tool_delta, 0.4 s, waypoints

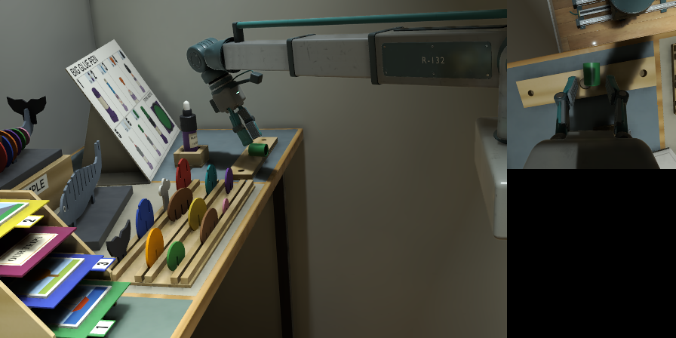R -40 474 1685, 42 89 -16, -36 0 -93, 49. Base. Camera 540, -2 32 95, 100 7 0

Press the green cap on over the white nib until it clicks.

R500501535 B500500500
